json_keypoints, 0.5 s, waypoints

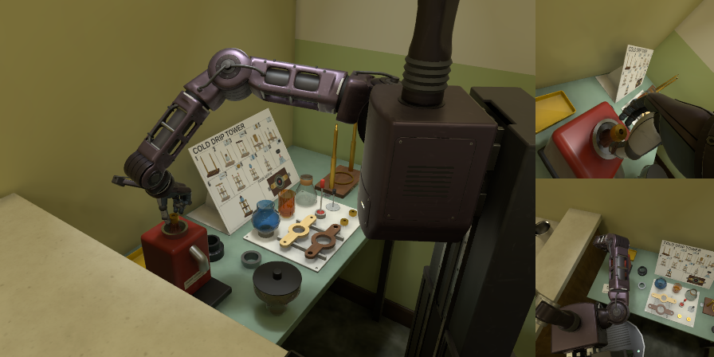R 530 -206 251, 0 0 -100, -27 -96 0, 36, tips 13 15 105, 20 64 106, 5 63 105, -9 34 55, -18 33 50. Base. Camera 241 658 860, 6 -86 -50, -100 -7 0
{"arm": {"points": [530.5, -206.9, 370.7, 538.1, -179.7, 250.8, 522.9, -233.2, 250.6], "thumb": [12.5, 15.1, 104.7], "index": [19.9, 63.7, 105.7], "middle": [4.8, 62.9, 105.2], "ring": [-8.7, 33.7, 55.0], "little": [-17.6, 32.8, 49.7]}, "base": [0.0, 0.0, 0.000]}

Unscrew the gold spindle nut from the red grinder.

{"arm": {"points": [529.9, -206.5, 366.5, 539.8, -180.5, 246.7, 519.8, -231.4, 246.4], "thumb": [12.6, 15.8, 104.7], "index": [19.9, 63.8, 105.7], "middle": [4.8, 62.7, 105.3], "ring": [-8.7, 33.7, 55.1], "little": [-17.2, 32.8, 49.8]}, "base": [0.0, 0.1, 0.000]}
